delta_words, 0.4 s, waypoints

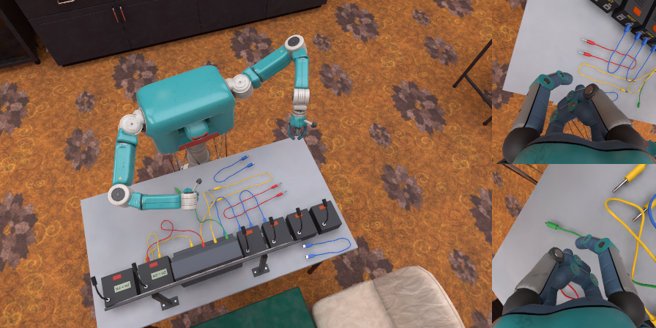R -255 1538 636, -14 86 49, 25 51 -82, 0, tips 0 18 96, 12 0 123, 0 -16 68, -11 0 123. L 258 1366 863, 1 91 -42, 0 -42 -91, 0, tips 0 -18 95, 12 0 123, 0 16 67, -12 0 123. Base. Camera 1659, 1 88 47, 100 -1 0

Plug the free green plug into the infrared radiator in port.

R left 42 down 58 away 39 ccw 24t500506490i501500500m500500508r499500500 L right 0t500494489i500500500m500500508r500500500 B500500500
